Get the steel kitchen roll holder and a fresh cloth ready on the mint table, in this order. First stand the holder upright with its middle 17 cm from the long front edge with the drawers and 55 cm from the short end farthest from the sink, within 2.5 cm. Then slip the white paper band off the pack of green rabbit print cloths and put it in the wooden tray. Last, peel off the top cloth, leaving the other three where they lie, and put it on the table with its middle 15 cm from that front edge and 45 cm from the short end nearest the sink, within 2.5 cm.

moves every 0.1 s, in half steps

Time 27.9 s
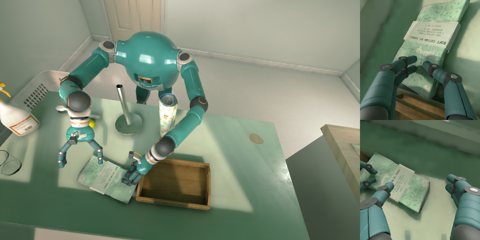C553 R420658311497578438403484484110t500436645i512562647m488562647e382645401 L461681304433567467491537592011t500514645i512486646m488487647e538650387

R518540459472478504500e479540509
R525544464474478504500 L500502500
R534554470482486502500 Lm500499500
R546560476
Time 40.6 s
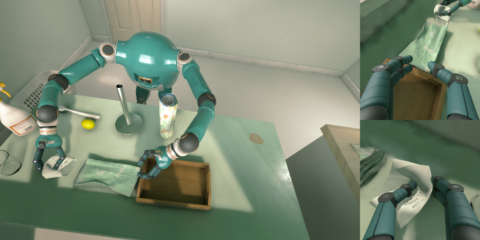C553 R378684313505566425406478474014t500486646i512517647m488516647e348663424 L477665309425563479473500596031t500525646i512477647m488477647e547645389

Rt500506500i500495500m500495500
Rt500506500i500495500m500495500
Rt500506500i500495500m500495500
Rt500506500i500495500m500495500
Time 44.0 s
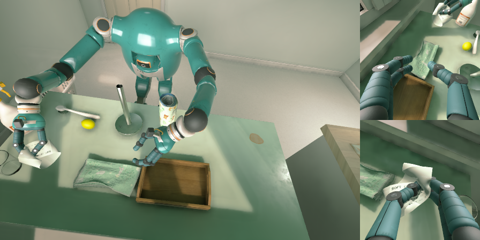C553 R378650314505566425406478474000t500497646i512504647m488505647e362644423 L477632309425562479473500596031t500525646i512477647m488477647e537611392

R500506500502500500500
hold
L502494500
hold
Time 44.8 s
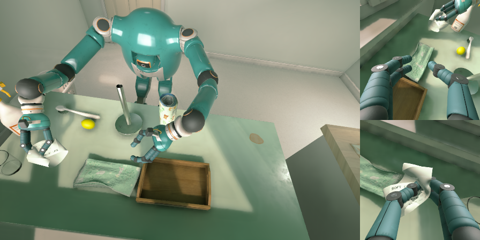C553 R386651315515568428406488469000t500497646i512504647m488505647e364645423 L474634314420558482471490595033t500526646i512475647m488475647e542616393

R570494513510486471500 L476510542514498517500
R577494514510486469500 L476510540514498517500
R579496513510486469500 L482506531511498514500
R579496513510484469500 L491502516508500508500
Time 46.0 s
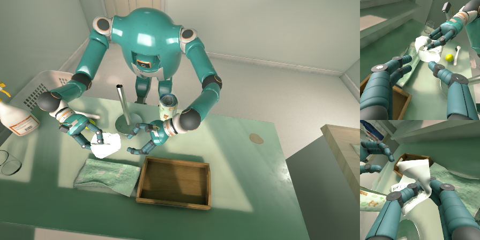C553 R438648325576548457435554446000t500498646i512504647m488505647e384653417 L469636322415550485471478593033t500526646i512475647m488475647e549623396

R564498511509488476500
R551500507506490480500
R534500505503494487500
R515500503
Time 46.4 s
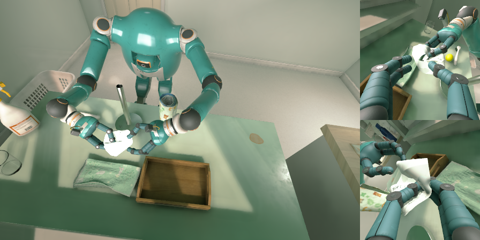C553 R448648327584539463446564445000t500498645i512504647m488505647e391654416 L469636321415550485471478593033t500526646i512475647m488475647e549623396

R502498502
hold
hold
hold
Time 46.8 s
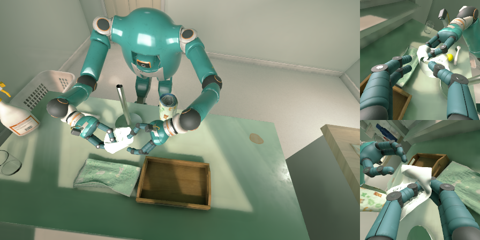C553 R448647327584539463446564445000t500498645i512504647m488505647e391655416 L469636321415550485471478593033t500526646i512475647m488475647e549623396

L489512494t500494500i500505500m500506500
L475524489
L471526490t500494500i500505500
L476520491t500494500i500505500m500506500
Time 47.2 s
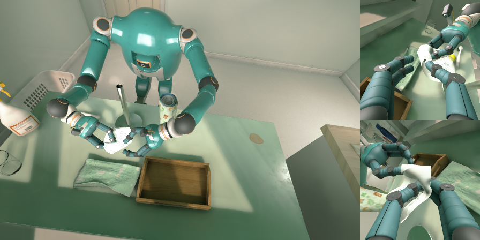C553 R448648327584539463446564445000t500498645i512504647m488505647e391655416 L465640320415550486471478593022t500520646i512480647m488481647e545625395

L480514494t500494500i500505500m500506500
R500500500 L485510497t500494500i500505500m500506500
L492504500t500494500i500505500m500506500
Lt500494500i500505500m500506500
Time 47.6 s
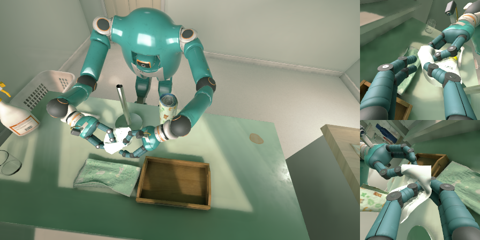C553 R448648327584539463446564445000t500498645i512504647m488505647e391655416 L462642319415550486471478593009t500512646i512486647m488487647e542626395

Lt500494500i500505500m500506500
L500500500t500494500i500505500m500506500
Lt500494500i500505500m500506500
Lt500494500i500505500m500506500
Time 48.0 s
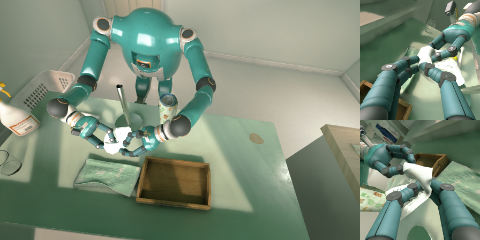C553 R448648327584539463446564445000t500498645i512504647m488505647e391655416 L462642319415550485471478593000t500507646i512491647m488493647e542626395

Lt500495500i500505500m500507500
Lt500495499i500506500
Lt500496498i500506499m500506498
Lt500494497i500503499m500506497
Lt500485493i500509496m500513494
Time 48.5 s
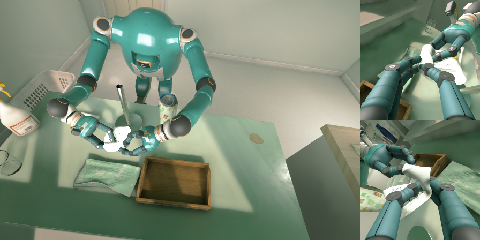C553 R448648327584539463446564445000t500498645i512504647m488505647e391655416 L462642319415550485471478593000t500507647i512495648m488495649e542626395

Lt500476487i500515492m500519490
Lt500471482i500520489m500524487
hold
Li500518490
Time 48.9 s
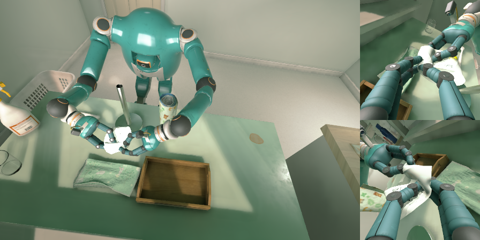C553 R448648327584539463446564445000t500498645i512504647m488505647e391655416 L462642319415550485471478593000t500504646i512497646m488495648e542626395

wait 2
Ri500481490
Rt500512491i500491494m500490493
Rt500486500i500514500m500513499
Rt500471501i500529501m500530500
Rt500463502i500529502m500530501
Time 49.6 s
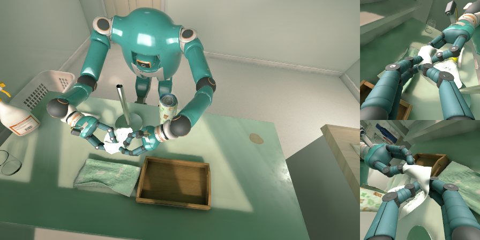C553 R448648327584539463446564445000t500494644i512508646m488509646e391655416 L462642319415550485471478593000t500504646i512497646m488495648e542626395

Rt500472500i500525500m500525500
Rt500486499m500512499
Ri500507499
Rm500501500
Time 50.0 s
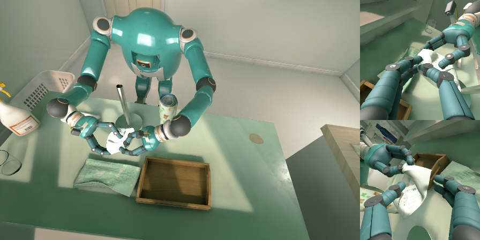C553 R448648327584539463446564445060t500461645i512538647m488538646e391655416 L462642319415550485471478593000t500504646i512497646m488495648e542626395

hold
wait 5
R490492502
R477482505
R464474506
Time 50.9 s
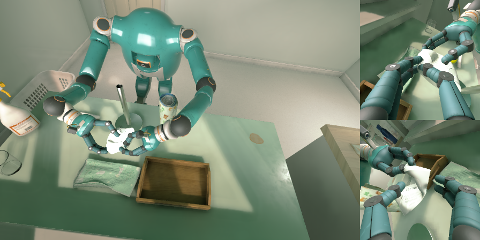C553 R446646327584539463446564445061t500461645i512538647m488538647e390654416 L462642319415550485471478593000t500504646i512497646m488495648e542626395

R457470507500498500500
R459472507498498502500
R462478502495498505500 L502500500
R471488496491496514500 L513502495498496498500
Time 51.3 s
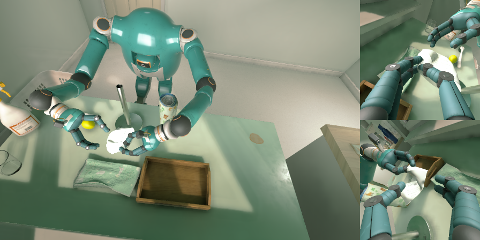C553 R436640328583541463445561442061t500461645i512538647m488538647e385651416 L462642319415550485471478593000t500504646i512497646m488495648e542626395

R479500490484494522500 L526502488495488497500
R491514486481494527500 L545504482493482495500
R498524480482494529500 L562508476492476493500t500474484
R506536472481490527500 L576508471492478493500
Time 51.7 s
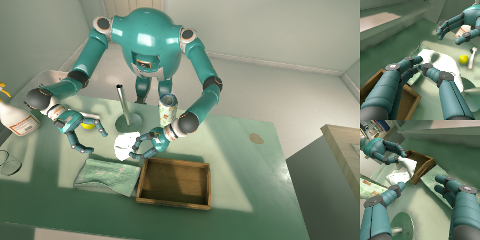C553 R434644325576552461438540433061t500461645i512538647m488538647e383647414 L473643314420552470457484589000t500504646i512497646m488496648e551626397

R513546464479486527500 L585508467493484495500
R516554460481484525500 L590510464493488497500
R518556459481484525500 L592512463495488497500
R517556464481486527500 L592512463495488495500
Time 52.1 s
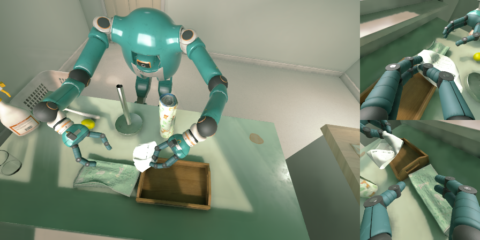C553 R438656316571560462442519421061t500461645i512538647m488538647e389641410 L493645306425553461448489585000t500504646i512497646m488496648e557626400

R516552470479490527500 L590512464493490495500
R513548477479494527500 L588522464492488493500
R513542483479496525500 L581534466492484490500
R510534488482496520500 L568554473494484489500
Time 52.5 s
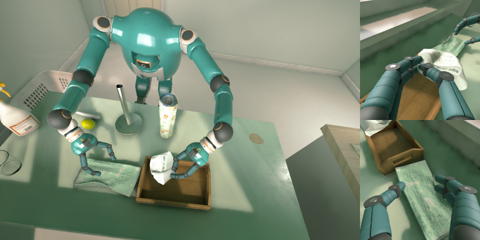C553 R440666311561566456445495417061t500461645i512538647m488538647e393641409 L512652299432555450439497580000t500504646i512497646m488496648e560626401

R506526490487498515500 L547574481496488493500
R505514493494500510500 L524584489497494497500
L507582494
R500500500 L500566498
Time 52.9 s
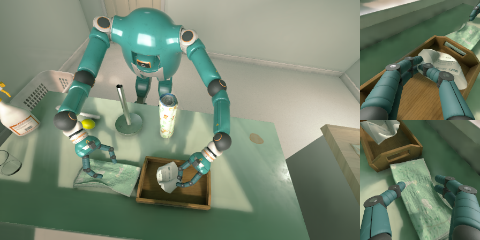C553 R441668310557568454446488417061t500461645i512538647m488538647e394642409 L517669297436556447437500577000t500504646i512497646m488496648e559633402

L500546500
L500524500
hold
L500500500
hold
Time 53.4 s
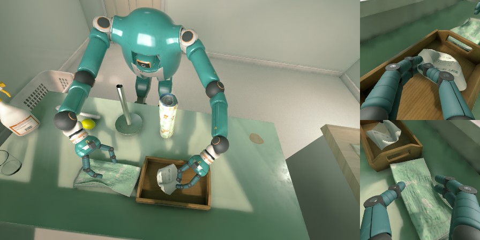C553 R441668310557568454446488417061t500461645i512538647m488538647e394642409 L517674297436555447436500577000t500504646i512497646m488496648e557636402

Li500517491
L500502500t500484489i500508494m500513492
L500506500t500507498i500489500m500492498
L500508500t500524500i500478501m500481499
L500506500t500525501i500477502m500474500
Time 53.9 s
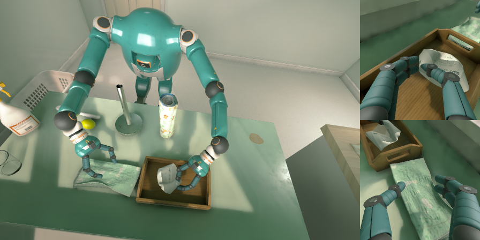C553 R441668310557568454446489417061t500461645i512538647m488538647e394642409 L517675297436556447436500577014t500516646i512485646m488486646e557636402

L500506500t500524500i500478501m500478500
L500508500t500511499i500488500m500488500
L500508500
Li500498500
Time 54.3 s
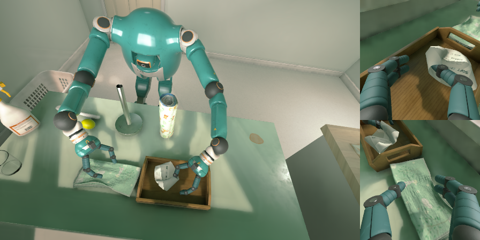C553 R441668310557568454446489417061t500461645i512538647m488538647e394642409 L517676297436556447436500577045t500532645i512470647m488470647e556637402

L508494507
L518482517
L527472523
L528464525
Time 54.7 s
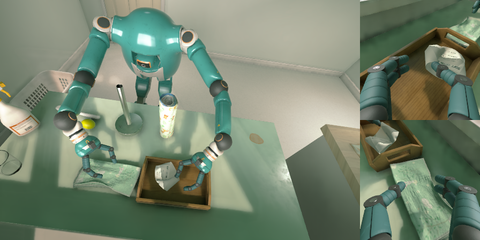C553 R441668310557568454446489417061t500461645i512538647m488538647e394642409 L521672300436556447436500577045t500532645i512469647m488470647e562637405

L528458523
L529450522
L539440530500500500500
L551434538500498500500
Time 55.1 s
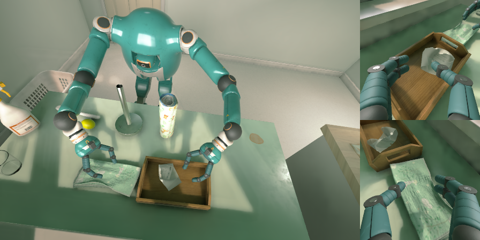C553 R441668310557568454446489417061t500461645i512538647m488538647e394642409 L529660306436556446436500577045t500532645i512469647m488470647e572632411

L566442547500494500500
L575454551500492502500e568466559
L581462554500492502500e565460563
L583464553500492502500e557462565
